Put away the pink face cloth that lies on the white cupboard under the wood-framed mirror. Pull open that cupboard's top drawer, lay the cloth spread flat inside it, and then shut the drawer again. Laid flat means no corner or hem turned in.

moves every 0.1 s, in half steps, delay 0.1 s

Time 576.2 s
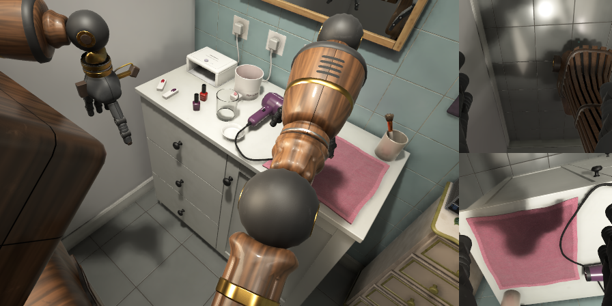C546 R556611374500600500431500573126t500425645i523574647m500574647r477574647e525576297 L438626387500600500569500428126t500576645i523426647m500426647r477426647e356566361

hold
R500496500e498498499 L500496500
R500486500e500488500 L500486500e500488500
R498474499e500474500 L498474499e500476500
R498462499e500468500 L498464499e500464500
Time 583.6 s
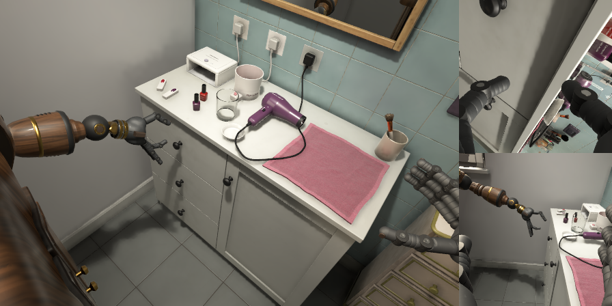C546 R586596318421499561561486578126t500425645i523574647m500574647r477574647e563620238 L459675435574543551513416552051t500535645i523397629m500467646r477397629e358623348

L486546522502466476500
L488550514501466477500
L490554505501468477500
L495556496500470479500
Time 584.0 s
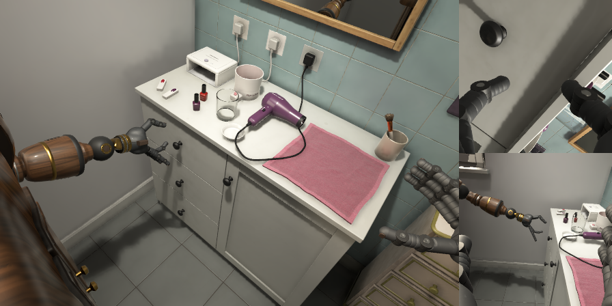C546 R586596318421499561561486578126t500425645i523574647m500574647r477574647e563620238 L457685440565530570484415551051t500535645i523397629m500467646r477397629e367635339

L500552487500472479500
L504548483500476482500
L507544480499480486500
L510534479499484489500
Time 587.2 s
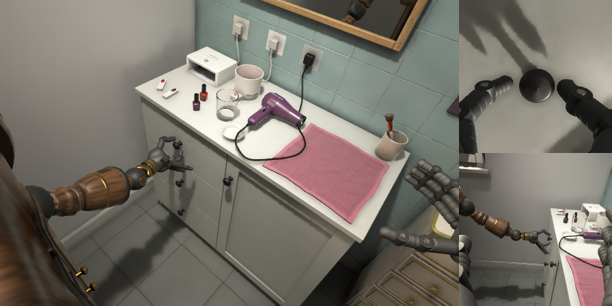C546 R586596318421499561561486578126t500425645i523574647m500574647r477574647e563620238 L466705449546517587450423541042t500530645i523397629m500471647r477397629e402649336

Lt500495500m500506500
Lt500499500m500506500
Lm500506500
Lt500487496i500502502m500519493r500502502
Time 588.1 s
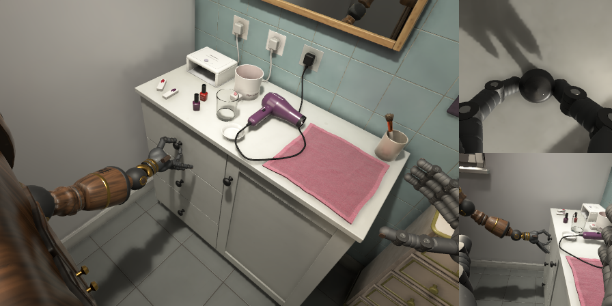C546 R586596318421499561561486578126t500425645i523574647m500574647r477574647e563620238 L467705449546517587450423541026t500524644i523403634m500480647r477403634e402649337

Lt500467484i500507505r500507505
hold
hold
L488500487
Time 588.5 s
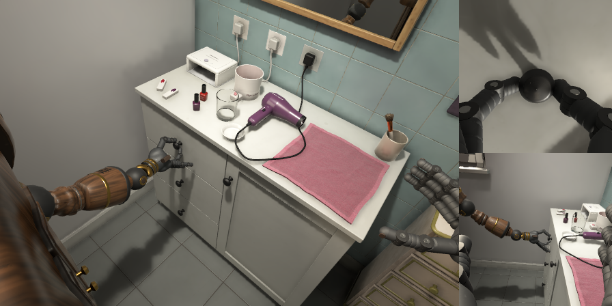C546 R586596318421499561561486578126t500425645i523574647m500574647r477574647e563620238 L467705449546517587450423541026t500524644i523410639m500480647r477410639e402649337

L477500475i500502501m500547469r500502501
L466500460
L452502445i500502501r500502501
L440502429i500503502r500503502
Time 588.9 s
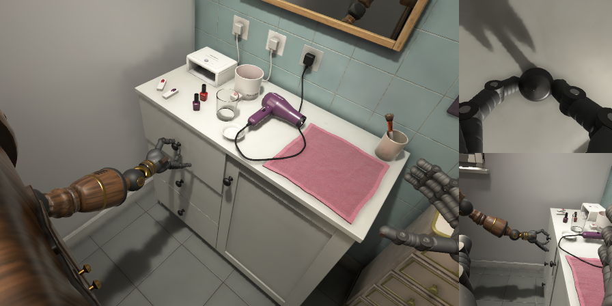C546 R587596318421499561561486578126t500425645i523574647m500574647r477574647e563620238 L464705446546517587450423541026t500523644i523413641m500479647r477413641e398649334

R495496496500500500500 L433502424
L433502424
L433502421
L430502419i500499499r500499499
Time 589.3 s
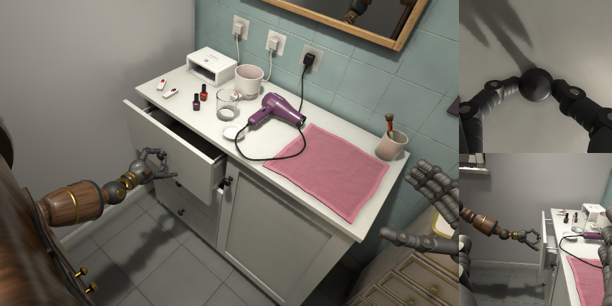C546 R586596317421499561561486578126t500425645i523574647m500574647r477574647e563620237 L452705431546517587451423541026t500523644i523415643m500479647r477415643e382648322

L429502417
L429502417
L430502419i500502501r500502501
L432502423
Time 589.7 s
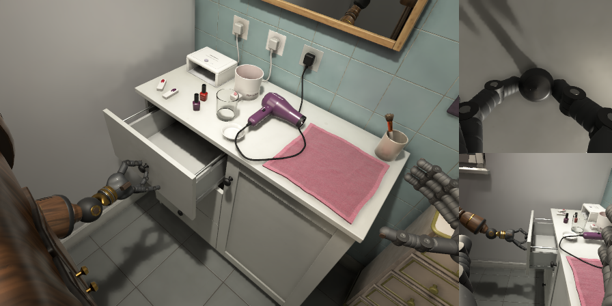C546 R586596318421499561561486578126t500425645i523574647m500574647r477574647e563620238 L438705414546517587451423541026t500523644i523415642m500479647r477415642e368643311

L435502425
L440502429i500503501r500503501
L444502436
L451502444
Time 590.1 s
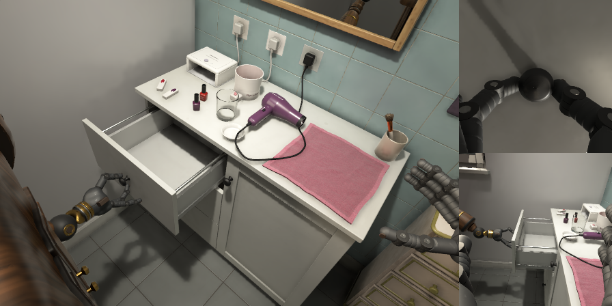C546 R586596318421499561561486578126t500425645i523574647m500574647r477574647e563620238 L426705399546517587451423541026t500523644i523417643m500479647r477417643e357636302

L457502452i500503501r500503501
L462504459
L468504464
L472504471
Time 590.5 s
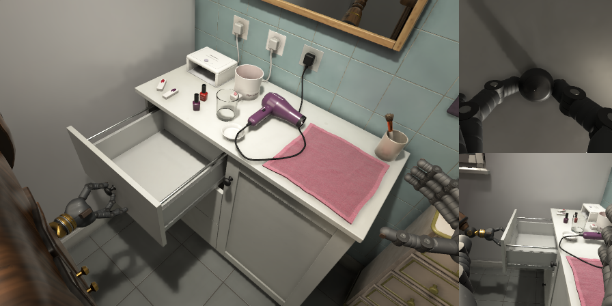C546 R586596318421499561561486578126t500425645i523574647m500574647r477574647e563620238 L417705388546517587451423541026t500523644i523421644m500479647r477421644e352631296

L479502479
L486502488
hold
L494504498
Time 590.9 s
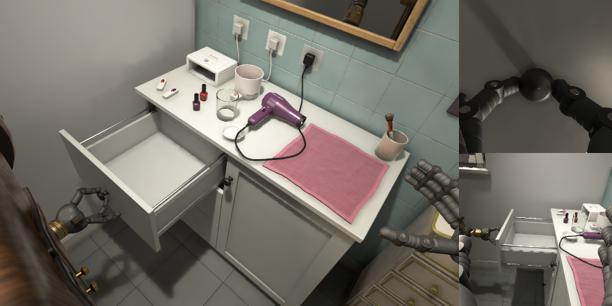C546 R586596318421499561561486578126t500425645i523574647m500574647r477574647e563620238 L414705384546517587450423541026t500523644i523421645m500479647r477421645e350629293

hold
L500500500500500500500
hold
hold
hold
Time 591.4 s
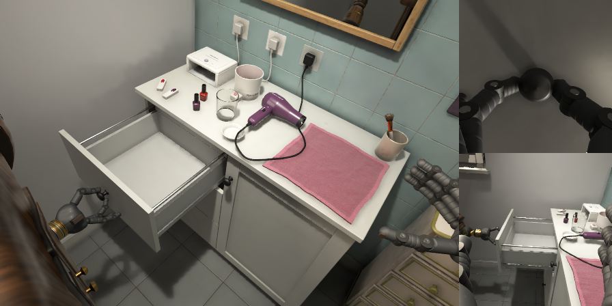C546 R586596318421499561561486578126t500425645i523574647m500574647r477574647e563620238 L414705384546516587451423541026t500523644i523421645m500479647r477421645e350629293

R500500500
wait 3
Lt500469485m500546471
Lt500484495m500525490
Lt500501500m500500501
Lt500502500m500499500
Lt500502500m500498500
Lt500502499m500498499
Lt500502500
hold
L500498500
Lt500499500i500490495m500498500r500490495
Li500484491r500484491
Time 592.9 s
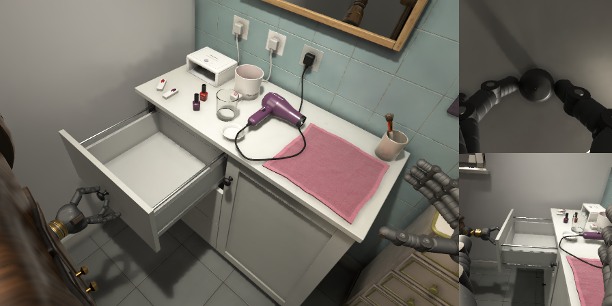C546 R586596318421499561561486578126t500425645i523574647m500574647r477574647e563620238 L414705384546516587450423541034t500528644i523421645m500476647r477421645e350629293

L494498489i500484490r500484490
L483498474t500500501i500487491r500487491
L482482463498496493500i500490493r500490493
L490456460497492482500
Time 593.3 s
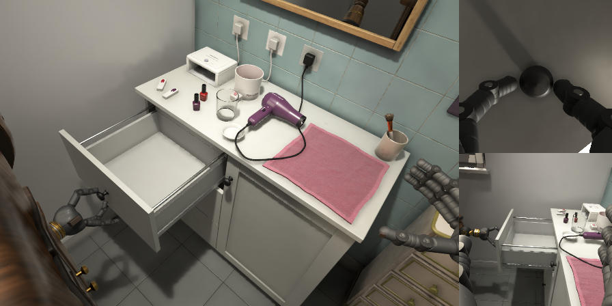C546 R586596318421499561561486578126t500425645i523574647m500574647r477574647e563620238 L412705381546517587451423541035t500527644i523405635m500474647r477405635e349628292

L497432458496486470500i500497497r500497497
L500416455494482464500
L505406457494480458500i500497497r500497497
L510400461494478458500i500498498r500498498
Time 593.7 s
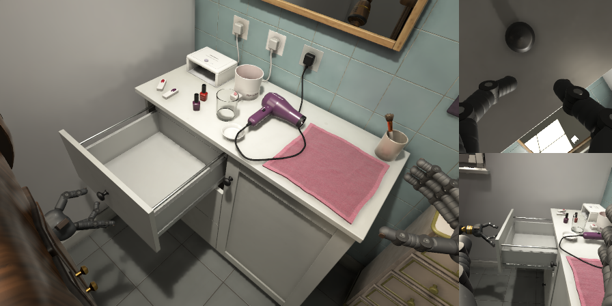C546 R586596318421499561561486578126t500425645i523574647m500574647r477574647e563620238 L411692372540511591433436538036t500528645i523401632m500474647r477401632e345620283

L516396469493476457500
L522398477491474455500
L529402491490476457500
L540404506487476457500i500497498r500497498
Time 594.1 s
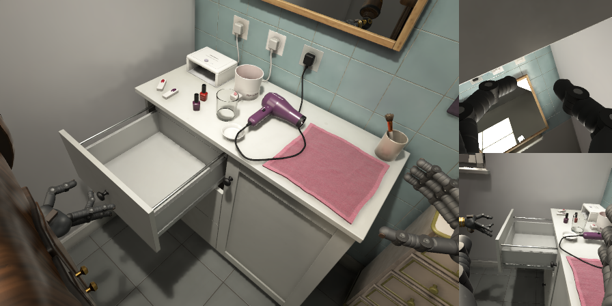C546 R586596318421499561561486578126t500425645i523574647m500574647r477574647e563620238 L414669365525507597410465526036t500528645i523402633m500474647r477402633e345613269

L553418524483478459500
L567434542480480459500i500496496r500496496
L580454554478482465500i500497497r500497497
L588472560476486469500
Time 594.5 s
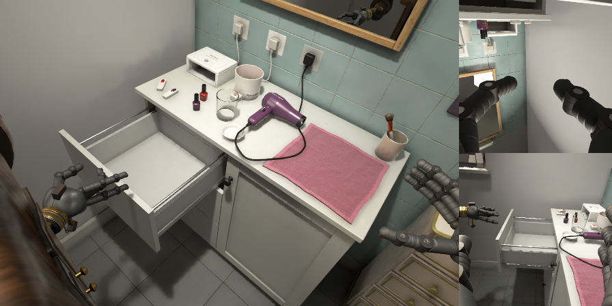C546 R586596317421499561561486578126t500425645i523574647m500574647r477574647e563620238 L425652370511513598401497512036t500528645i523400631m500474647r477400631e357619259

L591486560474492475500
L592496558472494481500
L595500555468498485500
L599500551465502488500
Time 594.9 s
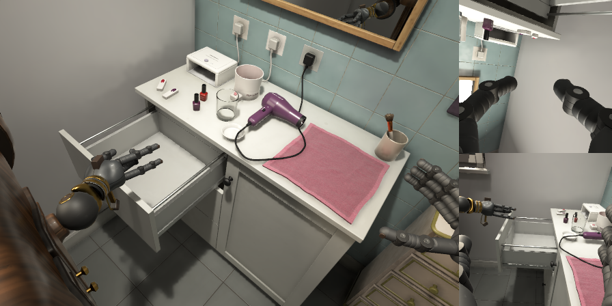C546 R586596318421499561561486578126t500425645i523574647m500574647r477574647e563620238 L444648383506530595402518501036t500528645i523398629m500474647r477398629e382640265

L600502547463502491500
L602502544461504493500
L604500539461504496500
L603500536460504497500
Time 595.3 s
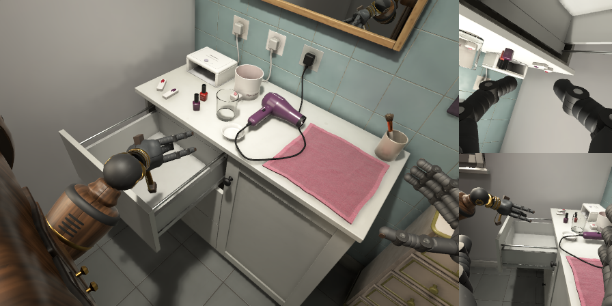C546 R586596318421499561561486578126t500425645i523574647m500574647r477574647e563620238 L466649394510554584403524496036t500528645i523398629m500474647r477398629e408653287

L604500532460504500500
L606500528462506501500
L608498522463504503500
L608498516465502504500
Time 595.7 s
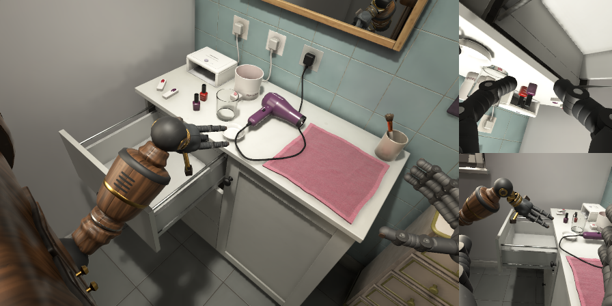C546 R586596318421499561561486578126t500425645i523574647m500574647r477574647e563620238 L489650400513575564403523492036t500528645i523398629m500474647r477398629e433653310

L608500509468502507500
L610502505471502506500
L611502500472502508500
L610502498475502510500
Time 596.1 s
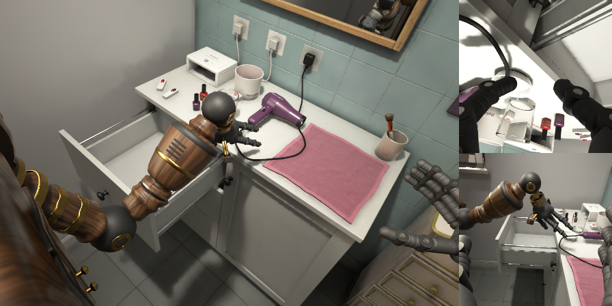C546 R586596318421499561561486578126t500425645i523574647m500574647r477574647e563620238 L513651403509589544402515489036t500528645i523398629m500474647r477398629e455642325

L605504495478502510500
L597506491481502507500
L589508492485502505500
L582508491488502505500
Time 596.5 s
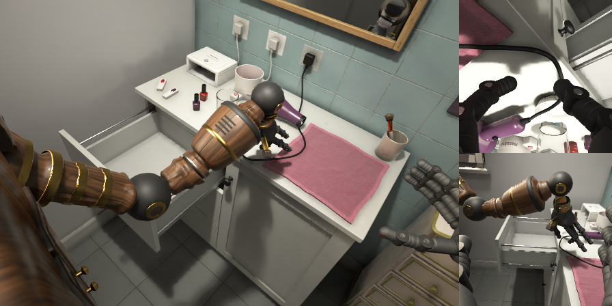C546 R586596318421499561561486578126t500425645i523574647m500574647r477574647e563620238 L536652401502596528401505488036t500528645i523398629m500474647r477398629e472626335

L573508492489502504500
L565508492490502502500
L556508493493504499500
L545508491494504498500
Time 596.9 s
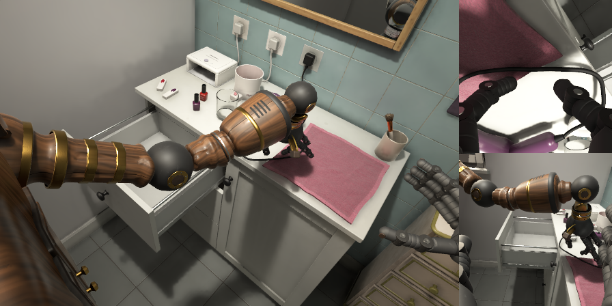C546 R586596318421499561561486578126t500425645i523574647m500574647r477574647e563620238 L552653400498598519401500489036t500528645i523398629m500474647r477398629e482608342

L532506491496502499500
hold
L504498498
hold
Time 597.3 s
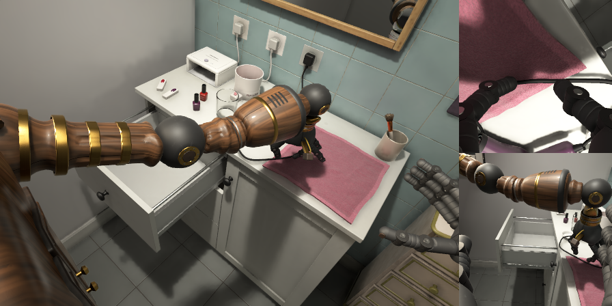C546 R586596318421499561561486578126t500425645i523574647m500574647r477574647e563620238 L559654398498599516400500490036t500528645i523398629m500474647r477398629e487597345

hold
L498516499
L500532497
L500538497
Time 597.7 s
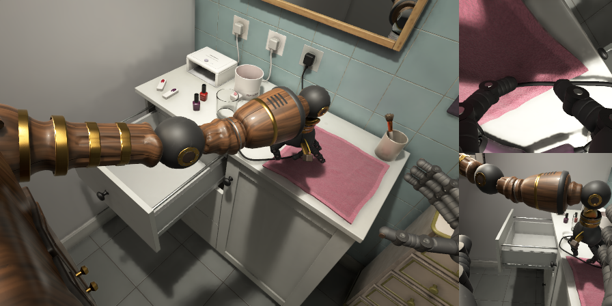C546 R586596318421499561561486578126t500425645i523574647m500574647r477574647e563620238 L559657398498599516400500490036t500528645i523398629m500474647r477398629e487597345

L498532499
L498526499
L498520499
L501510498
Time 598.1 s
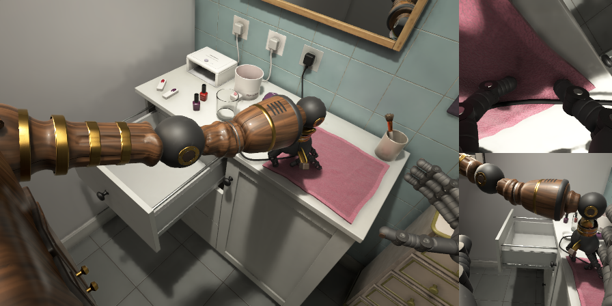C546 R586596318421499561561486578126t500425645i523574647m500574647r477574647e563620238 L559664397498599516400500490036t500528645i523398629m500474647r477398629e487597345

hold
hold
hold
Lt500494500m500505500
L500502497
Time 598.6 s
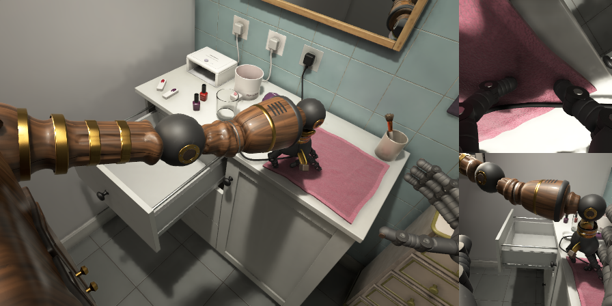C546 R586596318421499561561486578126t500425645i523574647m500574647r477574647e563620238 L560664397498599516400500490035t500527645i523398629m500474647r477398629e487596345

L501504496m500505500
L501504496t500494500m500505500
L502504494t500494500m500505500
L501506493t500494500m500505500
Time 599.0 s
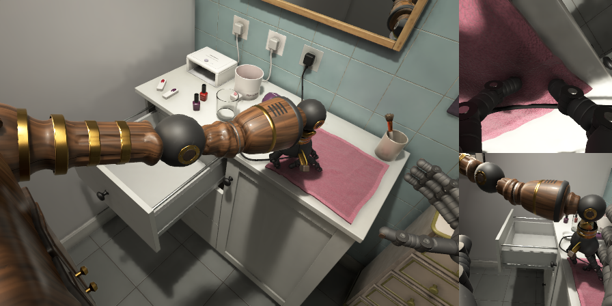C546 R586596318421499561561486578126t500425645i523574647m500574647r477574647e563620238 L560664397499599516400500490024t500521645i523398629m500479647r477398629e487596345

L501506493t500494500m500505500
L501506493t500495500m500505500
L501506493t500495500m500505500
L501506493t500495500m500505500
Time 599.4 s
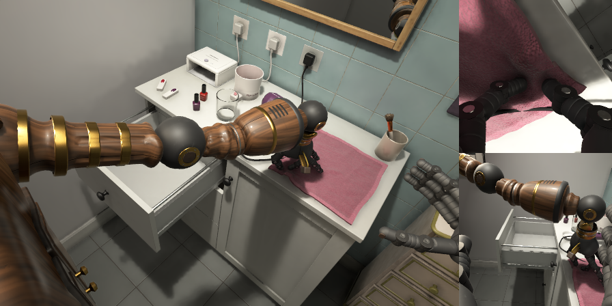C546 R586596318421499561561486578126t500425645i523574647m500574647r477574647e563620238 L560665395499599516400500490012t500515645i523398629m500485647r477398629e487597344

L501506493t500495500m500505500
L500506494t500495500m500505500
Lt500495500m500505500
Lt500495500m500506500
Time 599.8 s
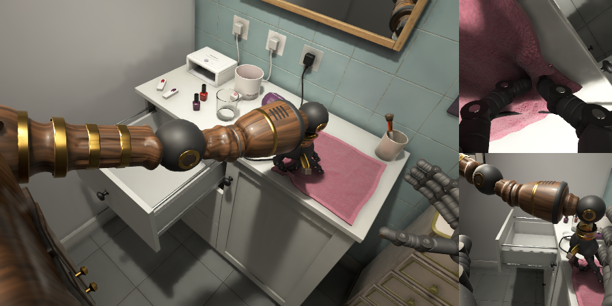C546 R586596317421499561561486578126t500425645i523574647m500574647r477574647e563620238 L561665394499599517400500490003t500510645i523398629m500489647r477398629e487598343

Lt500495500
Lt500492497i500501501m500512495r500501501
L498508499t500479489i500505504m500531482r500505504
Lt500469479i500506505m500545466r500506505
Lt500467477i500506505m500548461r500506505
Li500506505m500547462r500506505
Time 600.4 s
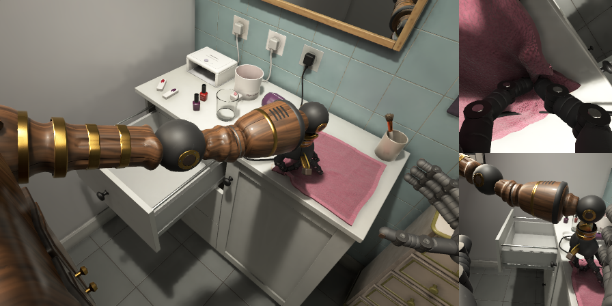C546 R586596317421499561561486578126t500425645i523574647m500574647r477574647e563620238 L561664394499599516400500490000t500508645i523401632m500491647r477401632e487598343

L498506496496500499500i500507505r500507505
L499504486491500498500i500507505r500507505
L498504477488498495500i500507504r500507504
L502504470485498493500i500507504r500507504
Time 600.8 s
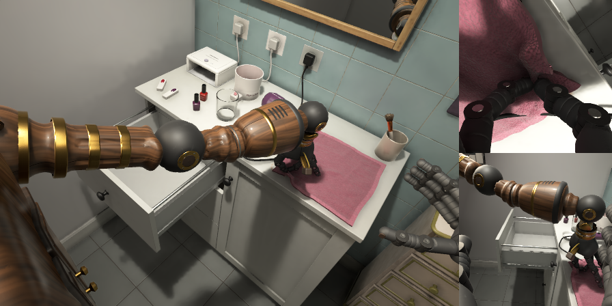C546 R586596318421499561561486578126t500425645i523574647m500574647r477574647e563620238 L561664393500599514400501490000t500507645i523409638m500491647r477409638e487599343

L502502464481498491500i500507504r500507504
L501500459477498490500i500507504r500507504
L500496457475496489500i500506503r500506503
L498492459478496489500
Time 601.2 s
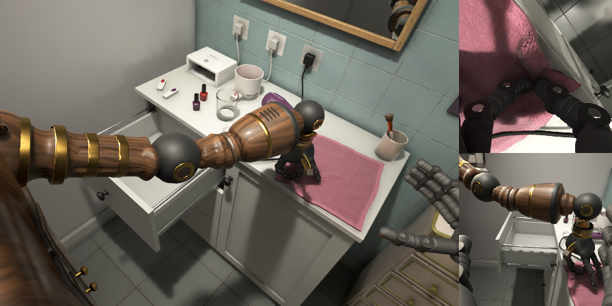C546 R586596318421499561561486578126t500425645i523574647m500574647r477574647e563620238 L562664385506600501401506488000t500507645i523417643m500491647r477417643e485605341

L497488461481496489500i500503501r500503501
L497484463482496490500i500502501r500502501
L496484468484496491500
L497488473488498492500
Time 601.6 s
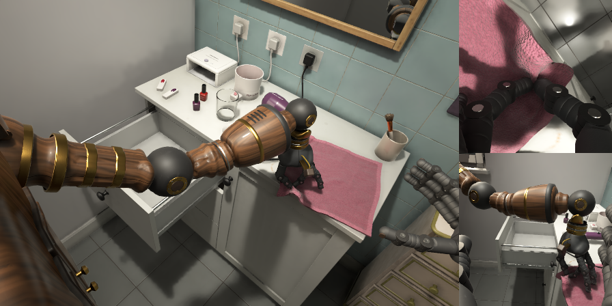C546 R586596318421499561561486578126t500425645i523574647m500574647r477574647e563620238 L562662377515598486402512484000t500507645i523421645m500491647r477421645e481613339

L497492482491498495500
hold
L500498497
hold
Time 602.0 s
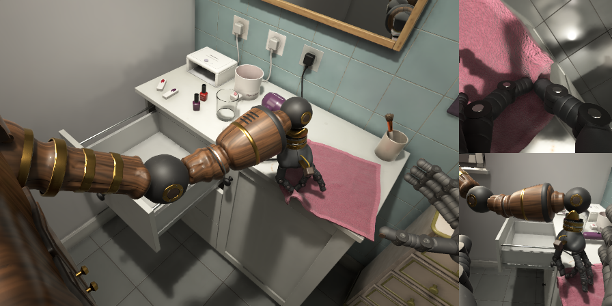C546 R586596318421499561561486578126t500425645i523574647m500574647r477574647e563620238 L562660372519596480403515481000t500507645i523422645m500491647r477422645e480616337

hold
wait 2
L492498482491500495500
L486498461482500490500
L477496444476502485500
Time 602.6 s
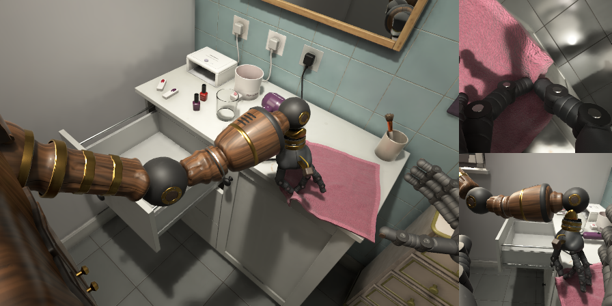C546 R586596318421499561561486578126t500425645i523574647m500574647r477574647e563620238 L561660369521595476403517481000t500507645i523422645m500491647r477422645e479617336

L472490434470502482500
L463482426466500478500
L459470422461500474500
L454450434465498473500
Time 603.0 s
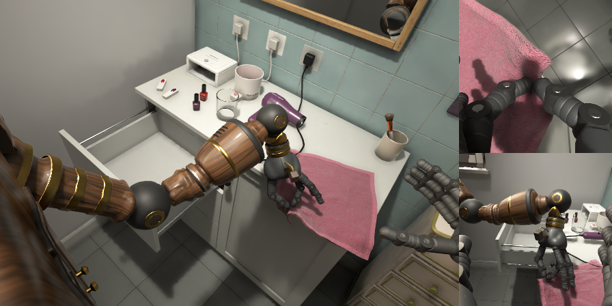C546 R586596318421499561561486578126t500425645i523574647m500574647r477574647e563620238 L554657354535583456407526476000t500507645i523422645m500491647r477422645e471629330

L452430451472496471500
L452416469479492472500
L458408485488488474500
L460404497496488478500
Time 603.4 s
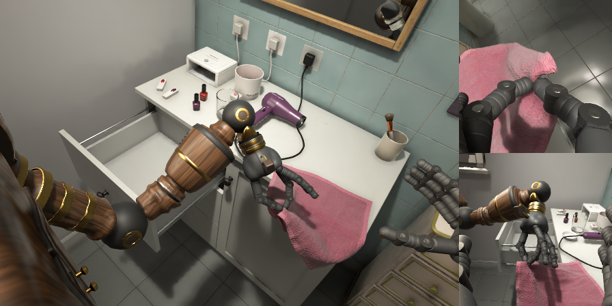C546 R586596318421499561561486578126t500425645i523574647m500574647r477574647e563620238 L545641345553565445415541466000t500507645i523422645m500490647r477422645e459640324

L461404506501488480500
L463404513504490483500
L460406519507490485500
L455410525509492487500
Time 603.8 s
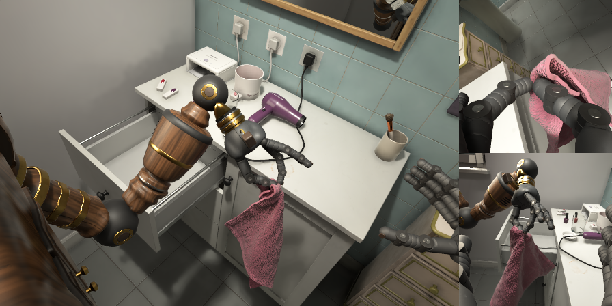C546 R586596318421499561561486578126t500425645i523574647m500574647r477574647e563620238 L537620346566557452425553460000t500506644i523422645m500490647r477422645e453643327

L450414528509494489500t500469479
L446420535511496494500
L442426543515496497500
L438434547518496500500
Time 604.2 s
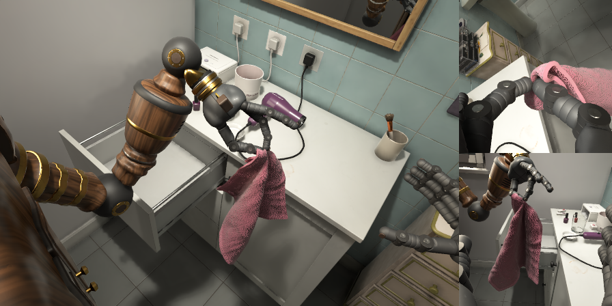C546 R586596318421499561561486578126t500425645i523574647m500574647r477574647e563620238 L525602353572557460431561462000t500506644i523422645m500490647r477422645e447640342

L434440552519498503500
L432446557519498506500
L432452560520496507500
L431460565523496510500
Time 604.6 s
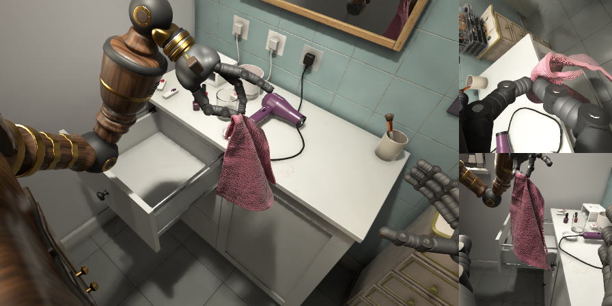C546 R586596318421499561561486578126t500425645i523574647m500574647r477574647e563620238 L511589366571564471430564469000t500506644i523422645m500490647r477422645e434629364

L430468566525496511500
L431478570524496512500
L433488572521496515500
L433498574520496517500
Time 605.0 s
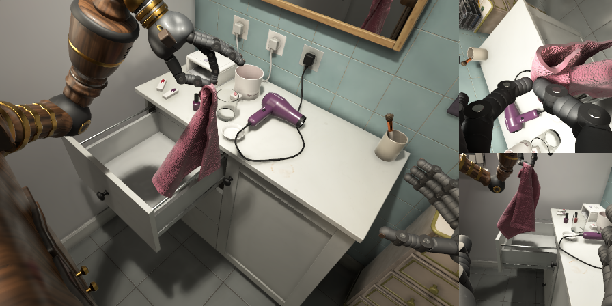C546 R586596318421499561561486578126t500425645i523574647m500574647r477574647e563620238 L496584381566574486425563478000t500506644i523422645m500490647r477422645e417616379

L435508576520494517500
L437520575517496517500
L442530574516496519500
L447544571513496519500
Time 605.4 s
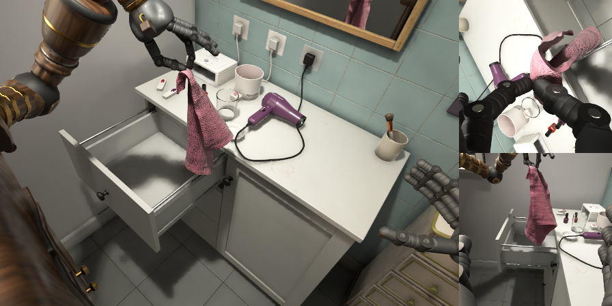C546 R586596318421499561561486578126t500425645i523574647m500574647r477574647e563620238 L481587398556583498418555484000t500506644i523422645m500491647r477422645e399606384

L454554566511498520500
L463560555509498521500
L472564545506498518500
L481562534505498515500
